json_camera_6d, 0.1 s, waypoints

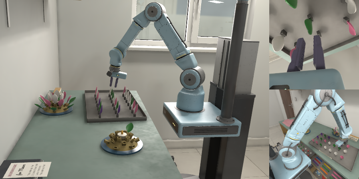R -140 -31 1616, -20 94 27, -98 -20 -3, 19. Base. Camera 508, 4 -96 -27
{"arm": {"position": [-0.140, -0.031, 1.616], "rotation": [-0.029, 0.272, -0.962, -0.979, -0.202, -0.027], "gripper": 0.019}, "base": [0.000, 0.000, 0.000]}

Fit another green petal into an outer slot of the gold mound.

{"arm": {"position": [-0.141, -0.024, 1.617], "rotation": [-0.020, 0.275, -0.961, -0.978, -0.203, -0.038], "gripper": 0.019}, "base": [0.000, 0.000, 0.000]}
